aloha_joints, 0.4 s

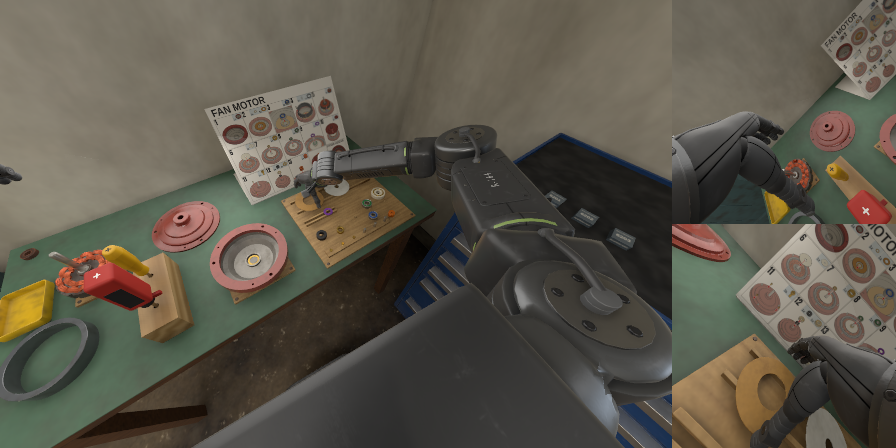R joints 80 42 -105 85 51 -37 52, 625 -187 28, 5 1 -100, 97 25 5, 81, tips 12 -19 99, 18 97 99, 3 98 101, -11 98 97, -24 95 80. L joints 147 61 -127 113 91 -68 49, 502 270 351, 0 0 -100, -100 0 0, 81, tips 13 10 103, 18 -89 104, 3 -90 105, -11 -90 102, -24 -88 86. Torso joints 712. Base. Camera 120 -33 566, 53 -27 -80, -46 -89 0
[2.558, 1.064, -2.219, 1.977, 1.587, -1.190, 0.856, 1.00, 0.013, 0.010, 0.103, 0.018, -0.089, 0.104, 0.003, -0.090, 0.105, -0.011, -0.090, 0.102, -0.024, -0.088, 0.086, 1.395, 0.732, -1.833, 1.475, 0.892, -0.639, 0.904, 1.00, 0.012, -0.019, 0.099, 0.018, 0.097, 0.099, 0.003, 0.098, 0.101, -0.011, 0.098, 0.097, -0.024, 0.095, 0.080, 0.712, 0.000, 0.000, 0.000]

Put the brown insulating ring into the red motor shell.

[2.558, 1.065, -2.220, 1.978, 1.587, -1.190, 0.856, 1.00, 0.013, 0.010, 0.103, 0.018, -0.089, 0.104, 0.003, -0.090, 0.105, -0.011, -0.090, 0.102, -0.024, -0.088, 0.086, 1.357, 0.714, -1.828, 1.445, 0.855, -0.616, 0.924, 1.00, 0.012, -0.019, 0.099, 0.018, 0.097, 0.099, 0.003, 0.098, 0.100, -0.011, 0.099, 0.097, -0.024, 0.096, 0.080, 0.712, 0.000, 0.000, 0.000]
